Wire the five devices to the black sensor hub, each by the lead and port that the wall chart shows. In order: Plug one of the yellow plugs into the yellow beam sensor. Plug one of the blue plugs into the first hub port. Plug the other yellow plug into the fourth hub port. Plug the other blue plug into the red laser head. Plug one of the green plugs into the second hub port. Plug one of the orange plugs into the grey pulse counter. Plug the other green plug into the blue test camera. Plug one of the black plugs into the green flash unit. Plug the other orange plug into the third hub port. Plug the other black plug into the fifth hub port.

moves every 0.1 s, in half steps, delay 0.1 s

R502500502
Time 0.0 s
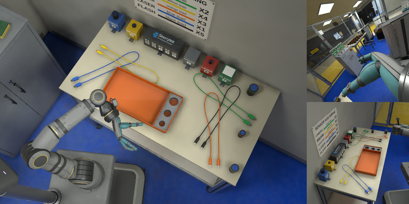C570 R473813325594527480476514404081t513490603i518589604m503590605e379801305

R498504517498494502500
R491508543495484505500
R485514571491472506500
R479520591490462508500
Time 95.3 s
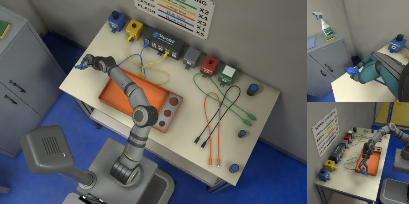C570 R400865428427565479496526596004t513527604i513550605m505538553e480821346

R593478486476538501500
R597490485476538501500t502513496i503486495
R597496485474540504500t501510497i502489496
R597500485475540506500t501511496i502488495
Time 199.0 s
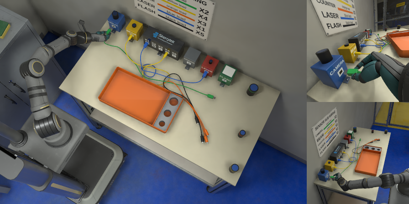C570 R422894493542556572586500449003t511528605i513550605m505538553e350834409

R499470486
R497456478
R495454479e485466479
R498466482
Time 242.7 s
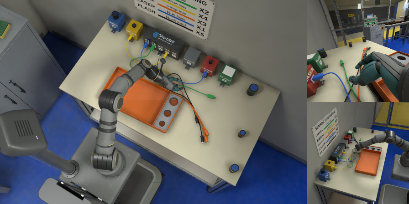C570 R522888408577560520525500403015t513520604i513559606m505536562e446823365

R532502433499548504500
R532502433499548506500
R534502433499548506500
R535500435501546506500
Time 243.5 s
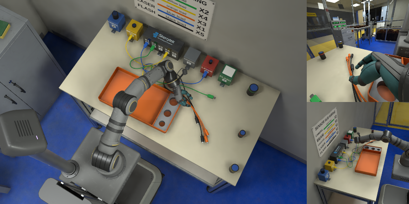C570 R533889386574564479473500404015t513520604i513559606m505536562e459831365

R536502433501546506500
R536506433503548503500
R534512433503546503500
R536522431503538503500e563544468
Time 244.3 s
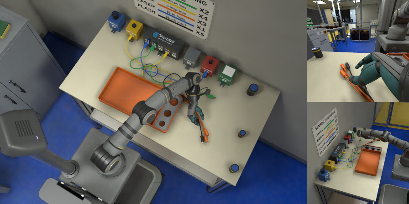C570 R544895362554568450432500426015t513520604i513559606m505536562e478844358

R507516484
hold
hold
hold
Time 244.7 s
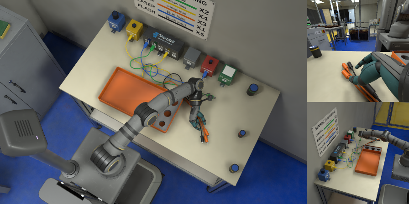C570 R546899358553568450431500427015t513520604i513559606m505536562e479845357

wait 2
R528500479500488500500t500498500i500502500
R556504457500474500500
R577506440500464500500
R575510439500462500500
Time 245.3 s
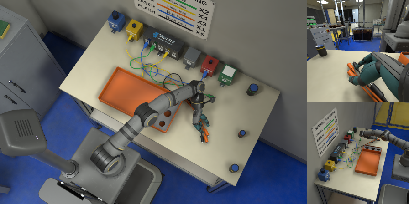C570 R552899354557568454438500422018t512518604i513561606m505536562e480843356

R554518455500470500500
R527528476500482500500
R505528493
R490522500
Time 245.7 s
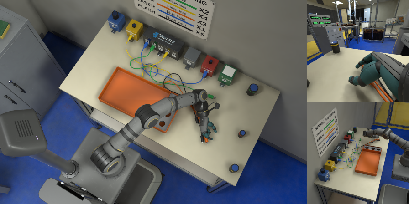C570 R560903347563568464451500413018t512518604i513561606m505536562e481839353

R479512507500504500500
R472504510500510500500
R466500512500518500500
R466500512500524500500
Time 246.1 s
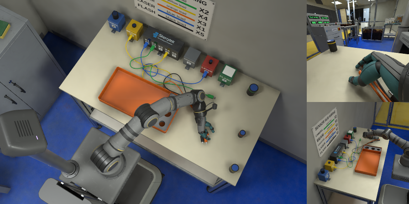C570 R557905348562568462448500414018t512518604i513561606m505537562e480839354

R472500514500526500500
R482500518500526500500
R491500523500524500500
R495502524500520500500
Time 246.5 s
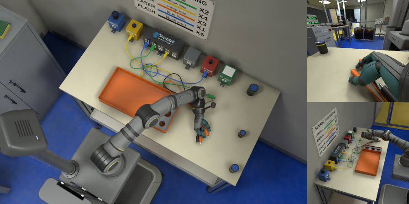C570 R552905351556568453436500423018t512518604i513561606m505537562e481843354

R498502517
R500500508500506500500
R500500502
hold
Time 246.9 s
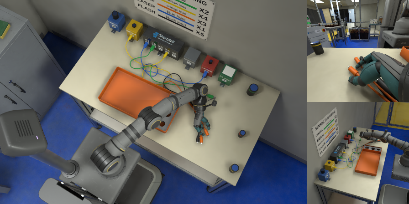C570 R552905353553568449431500428018t513518604i513561606m505537562e483852354

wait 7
R500502498
R500504498500502500500t500503500i500496500
Rt500505500i500494500
hold
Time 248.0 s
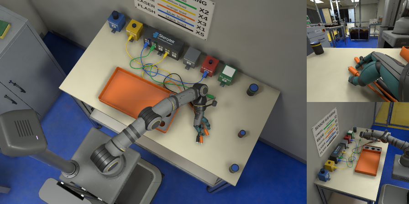C570 R552905353553568449431500428018t513518604i513560606m505537562e483852354

Rt499504500i500493500
Rt499504500i500493499
Ri500493499
Rt499504500i500493500
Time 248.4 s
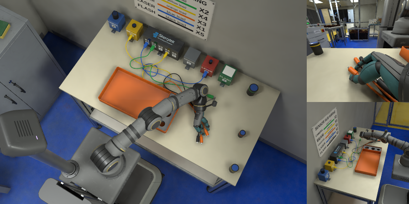C570 R551905353552568448430500429010t514523604i513554606m505537562e483852354

Rt499504500i500497500
Rt500507498i501493497m500500499
Rt500516494i502485493m500500497
R502500500t501522491i503479490
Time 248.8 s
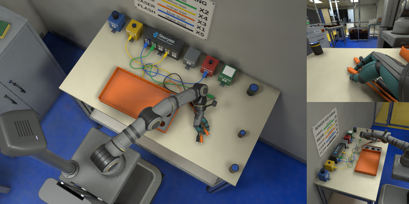C570 R551905353552568449430500429005t514525605i513550605m505537562e483852354

R502480498i504481491m500500497
R502458500t501521492i503480491m500500497
R500444500t502514495i501486494
R500446500t502508498i501492498m500500497
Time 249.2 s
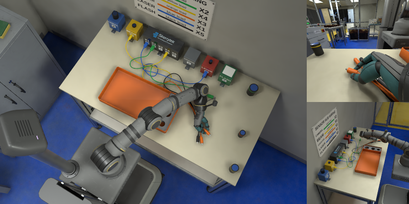C570 R552901353552568449430500428003t512527604i514549605m505537558e483849354

R500464500
R500482498m500500498
Ri502490497m500500498
R500498500
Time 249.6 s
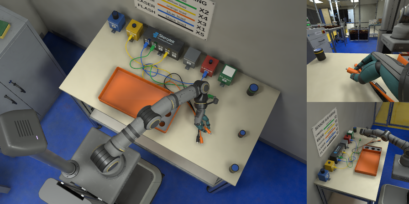C570 R552896353552568449430500428004t513527604i513550605m505537556e482846354

hold
Rm500501498
hold
hold
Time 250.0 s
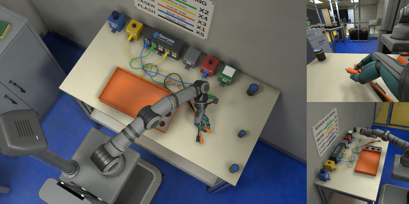C570 R552896353552568449430500428004t513526604i514549605m505537554e482846354

hold
R498498502500498500500
R494488518500492500500
R488478537500482500500
R483474553500470500500
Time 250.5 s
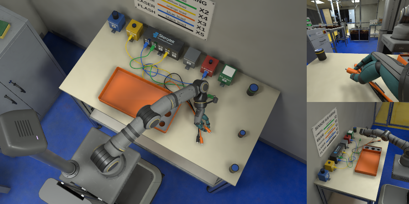C570 R551895355554568450432500427005t513526604i514549605m505538553e482845354

R478474560500460500500t503509497
R476480560500456500500
R476486560500454500500t503510497i501490496
R476492560502452500500t501509498i500491497
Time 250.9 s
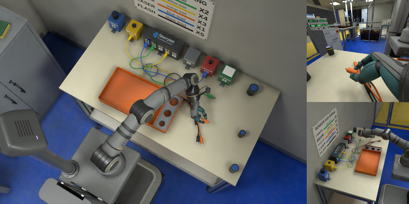C570 R547891366565568466453500412004t515527604i514549605m505538552e473834358

R477496562500452502500t501511497i501489496
R475498563500452502500t500510497i501490496
R477500562500454500500t501512496i502488495
R477498562502454500500t501510497i502490496
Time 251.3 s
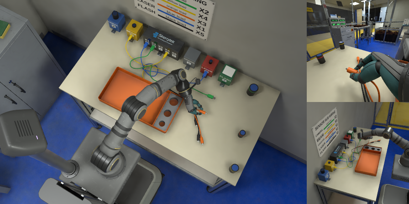C570 R544890376571569483477500403004t514527604i513549605m505538552e468828358

R477498562502454500500
R479498562500452500500
R478500560500452500500t501508498i501491497
R478500560500452500500
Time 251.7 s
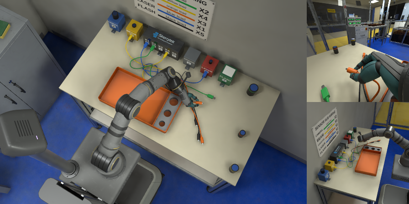C570 R540890388573568503504500400004t514527604i514550605m505538552e462823358

R478500560500452500500
R479498562500452500500
R481500562500452500500
R481500562500452500500
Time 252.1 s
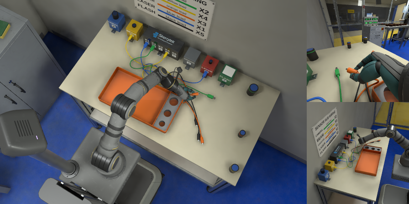C570 R536890399569568523532500405005t514527604i513550605m505538552e457818357

R481500562500454500500
R481498562500454502500
R481498562500454502500
R481498562502452500500
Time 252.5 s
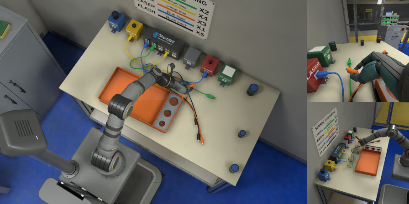C570 R532890411558569543560500420005t514527604i513550605m505538552e454815356

R481500562502452500500
R481500564502452500500t501510497i502490496
R483500563500454500500t501509498i501491497
R486504565500456500500t501510497i501490496
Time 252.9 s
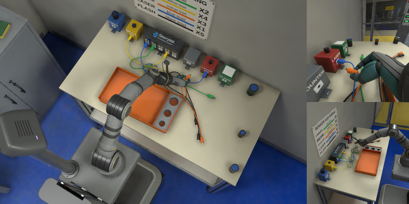C570 R528890423544568558580500440004t514527604i513549605m505538552e453814355

R489510562500460500500t502512496i502488495
R496524556500474502500t502515495i502486494
R504534546500486502500t502517494i503484493
R510534535t502518493i503482492
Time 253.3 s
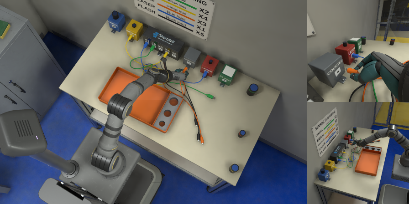C570 R526893432533569565589500454004t514527604i513549605m505538552e454816357

R511526524t502512496i502488496
R509514514t502508498i499491497
Rt504507498i495490496
Rt505507498i499490496
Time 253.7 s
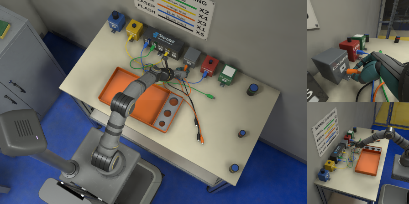C570 R528897436532569565589500455004t513527604i514550605m505538552e457822360

hold
hold
hold
hold
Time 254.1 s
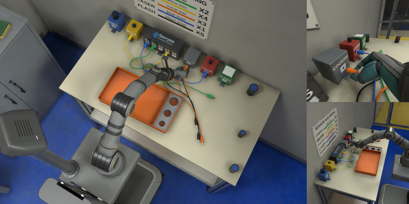C570 R528897436532569565590500455004t515527604i513549605m505538552e457822360

hold
hold
Rt500509497i501491497
hold
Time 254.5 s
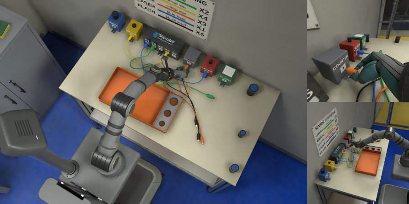C570 R528897436532569565590500455004t516527604i513549605m505538552e457822360

hold
hold
R502500502505498497500
R503500503509496494500
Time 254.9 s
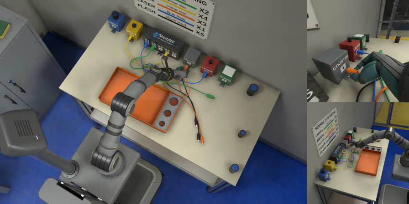C570 R528897436532569565590500455004t515527604i513550605m505538552e457822360

R503502503511496494500
R503500503509496496500
R500500502507498496500
hold
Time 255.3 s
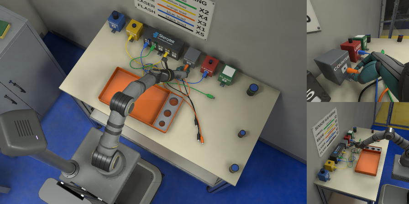C570 R528897437533564570591500458004t515527604i513550605m505538552e456822361

Rt500508498
hold
R502500500
hold
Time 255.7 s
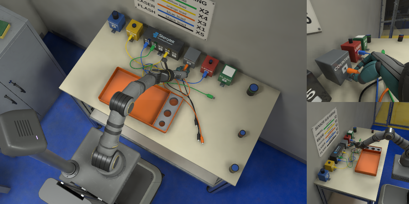C570 R528897437533562571591500458004t514527604i513550605m505538552e455822362

hold
hold
hold
R504498499
R506496501
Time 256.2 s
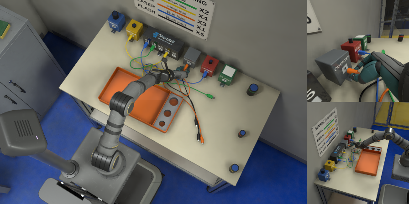C570 R528897437533562571591500458004t514527604i513550605m505538552e455822362

R507496503
R506498507
R506498509
R505500511
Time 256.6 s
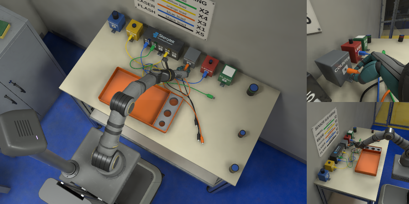C570 R529897438533563571591500458004t514527604i513550605m505538552e456823362

R504500509
Rt502509497i502490496
Rt502512496i502487495
Rt502514496i502486495
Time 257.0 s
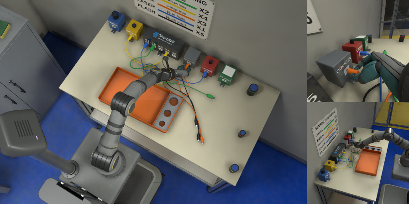C570 R530897439533563571590500457004t514527604i513549605m505538552e456824362

Rt502516495i503484494
Rt502518493i503482492
Rt502519492i504479490
hold
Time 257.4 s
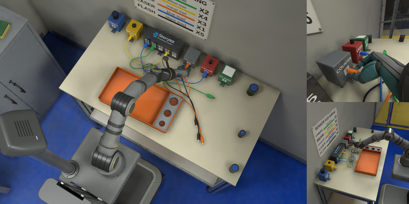C570 R530897439534563570590500457003t514528604i516549605m505538552e456824362

Rt503519493
hold
hold
hold
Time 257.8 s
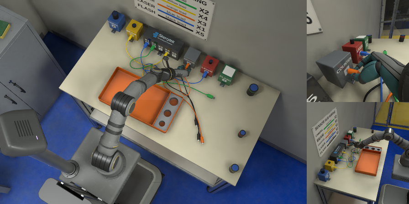C570 R530897439534562571590500457003t513527604i514549605m505538552e456824362

R501500504
R503502505
hold
R503502505t504521492i503480491
